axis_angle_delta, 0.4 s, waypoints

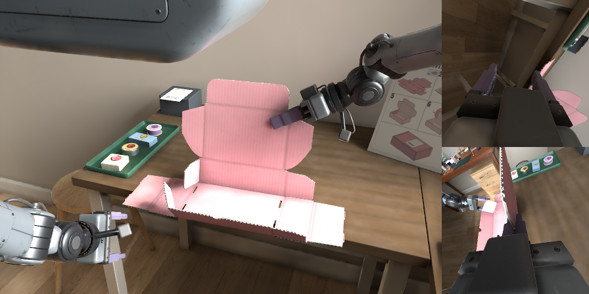R 490 -73 904, -15 87 -48, 98 5 -21, 7. L 212 216 695, 79 2 -61, 59 21 78, 77. Base. Camera -336 -243 1289, 82 31 -48, 35 -94 -1

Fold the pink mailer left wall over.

right position: 0.0 -0.1 0.0; rotation: -0.94 -0.33 0.05 0.4; gripper: 0.0
left position: 4.2 0.1 -3.3; rotation: -0.50 -0.48 0.72 4.2; gripper: 9.4
base: 0.0 0.0 0.0
